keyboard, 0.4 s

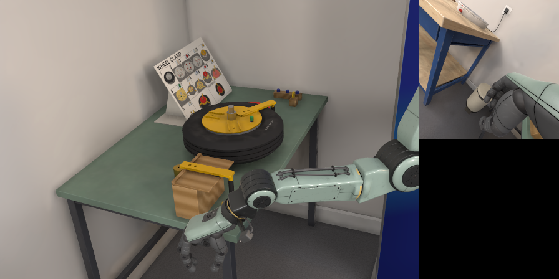R -82 823 883, -7 100 1, -98 -7 21, 34, tips 19 29 149, 31 83 150, 8 83 149, -13 48 80. Base. Camera 1647, -4 47 88, 100 8 0

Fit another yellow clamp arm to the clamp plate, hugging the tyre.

> d1 f36
